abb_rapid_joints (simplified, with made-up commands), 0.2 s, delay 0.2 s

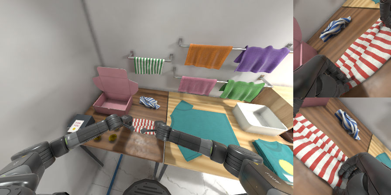R joints 47 21 -82 96 13 -73 74, 443 -7 775, 0 0 -100, 99 11 0, 27, tips 15 26 124, 21 68 125, 4 68 125, -12 68 122, -27 70 109. L joints 30 45 -56 103 24 -55 42, 457 192 776, 1 0 -100, -97 24 -1, 0, tips 15 -38 125, 22 -51 126, 4 -52 126, -13 -47 121, -28 -48 110. Torso joints 338. Base. Head 8 42. Camera 79 13 1436, 73 10 -68, 14 -99 0
T_ROB_R: MoveAbsJ [46.7,20.5,-81.5,95.9,12.8,-73.1,73.9], v10, fine, tool0;
T_ROB_R: g_MoveTo 26.8;
T_ROB_R: Set_thumb [15.5,25.9,123.8];
T_ROB_R: Set_index [21.0,67.8,124.9];
T_ROB_R: Set_middle [3.7,67.5,124.9];
T_ROB_R: Set_ring [-12.4,68.0,121.7];
T_ROB_R: Set_little [-27.4,70.0,109.0];
T_ROB_L: MoveAbsJ [29.9,44.6,-55.9,102.8,24.3,-54.9,42.1], v10, fine, tool0;
T_ROB_L: g_MoveTo 0.0;
T_ROB_L: Set_thumb [15.1,-37.5,125.5];
T_ROB_L: Set_index [22.1,-50.9,125.9];
T_ROB_L: Set_middle [3.7,-51.5,125.8];
T_ROB_L: Set_ring [-12.9,-47.3,121.4];
T_ROB_L: Set_little [-28.0,-48.5,109.5];
Set_torso [338.3];
Set_base [0.0,0.0,0.0];
Set_head [8.0,42.1];

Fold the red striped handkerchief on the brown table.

T_ROB_R: MoveAbsJ [46.6,20.5,-81.6,95.6,13.4,-73.2,73.7], v20, fine, tool0;
T_ROB_R: g_MoveTo 29.1;
T_ROB_R: Set_thumb [14.8,25.0,124.6];
T_ROB_R: Set_index [21.0,67.9,125.9];
T_ROB_R: Set_middle [3.3,71.2,126.2];
T_ROB_R: Set_ring [-12.4,68.1,121.7];
T_ROB_R: Set_little [-27.5,70.2,109.0];
T_ROB_L: MoveAbsJ [29.7,44.4,-56.1,102.2,24.3,-54.5,42.0], v20, fine, tool0;
T_ROB_L: Set_thumb [15.9,-53.1,120.3];
T_ROB_L: Set_index [20.6,-42.6,122.6];
T_ROB_L: Set_middle [4.7,-46.2,123.6];
T_ROB_L: Set_ring [-12.9,-47.7,121.7];
T_ROB_L: Set_little [-27.9,-48.4,109.5];
Set_base [-0.2,-0.2,0.0];
